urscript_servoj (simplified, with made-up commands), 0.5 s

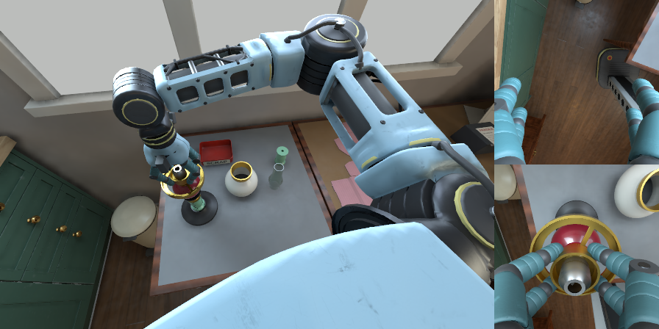R joints 100 20 -96 103 98 -85 -164, 403 -3 226, 0 0 -100, -39 -92 0, 24, tips 19 -21 130, 19 19 131, -19 20 130, -19 -24 130. L joints 29 134 -13 102 -47 102 -90, 299 458 461, 0 0 -100, 0 -100 0, 112, tips 19 66 131, 19 -66 131, -19 -66 131, -19 66 131. Torso joints 758. Base. Head -28 56. Camera 116 -32 626, 49 -27 -83, -47 -88 0
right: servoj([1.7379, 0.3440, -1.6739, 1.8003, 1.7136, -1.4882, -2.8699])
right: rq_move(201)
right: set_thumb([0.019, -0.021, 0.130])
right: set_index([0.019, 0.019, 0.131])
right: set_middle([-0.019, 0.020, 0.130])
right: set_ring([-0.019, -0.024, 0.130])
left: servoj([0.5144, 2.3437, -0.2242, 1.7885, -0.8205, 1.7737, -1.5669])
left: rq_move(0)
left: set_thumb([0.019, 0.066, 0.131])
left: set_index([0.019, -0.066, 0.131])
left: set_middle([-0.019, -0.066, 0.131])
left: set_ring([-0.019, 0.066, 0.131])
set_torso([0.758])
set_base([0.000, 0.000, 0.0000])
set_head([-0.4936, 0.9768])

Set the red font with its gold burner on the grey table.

right: servoj([1.7831, 0.3416, -1.6679, 1.7946, 1.7615, -1.5018, -2.7932])
right: rq_move(236)
right: set_thumb([0.018, -0.008, 0.125])
right: set_index([0.019, -0.003, 0.121])
right: set_middle([-0.019, 0.000, 0.122])
right: set_ring([-0.019, -0.005, 0.123])
left: servoj([0.5151, 2.3444, -0.2235, 1.7875, -0.8197, 1.7754, -1.5674])
set_base([0.000, 0.000, 0.0002])
set_head([-0.4906, 0.9768])
